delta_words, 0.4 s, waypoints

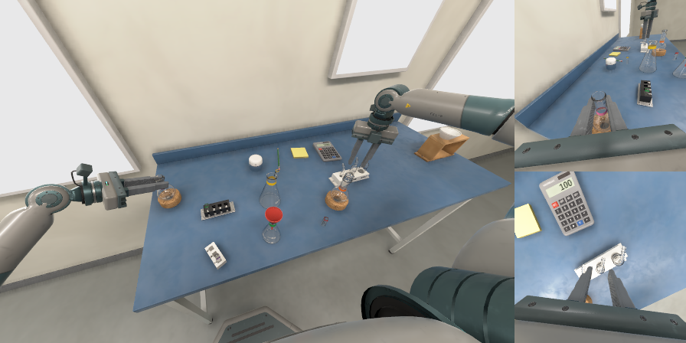R 411 464 532, 0 100 0, 93 0 -37, 38. L -339 456 415, 67 43 60, 67 0 -75, 26. Base. Head -16 44. Camera 560, 0 70 72, 100 0 0

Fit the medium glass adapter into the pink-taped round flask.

R down 31 tipaway 0 L left 1 tipright 1 close 8 B500500500 E502500
